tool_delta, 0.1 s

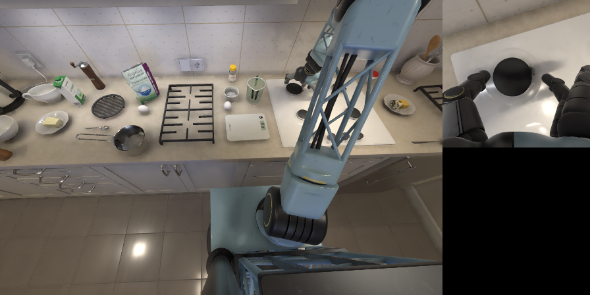R 451 654 793, 14 86 49, 95 2 -31, 109, tips 0 -67 176, 30 123 158, 0 65 178, -30 124 157. Base. Camera 713, 0 87 49, 100 0 0

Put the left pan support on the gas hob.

R508500486500500500499t500499500i500502499m500500500r500500500
